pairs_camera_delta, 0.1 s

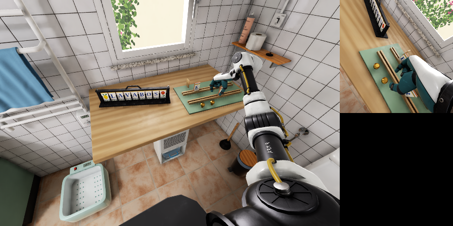R 271 -125 771, -2 70 72, -76 -48 45, 21, tips 15 21 125, 15 72 126, 6 43 74, -10 41 66, -22 40 60. Base. Camera 570, 2 -70 -72

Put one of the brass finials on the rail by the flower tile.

position x=+0 y=+5 z=+6 grip=+1 thumb thumb_x=+0 thumb_y=+0 thumb_z=+0 index index_x=+0 index_y=+0 index_z=+0 middle middle_x=+0 middle_y=+0 middle_z=+0 ring ring_x=+0 ring_y=+0 ring_z=+0 little little_x=+0 little_y=+0 little_z=+0 | base forward=+0 left=+0 turn_left=+0.0
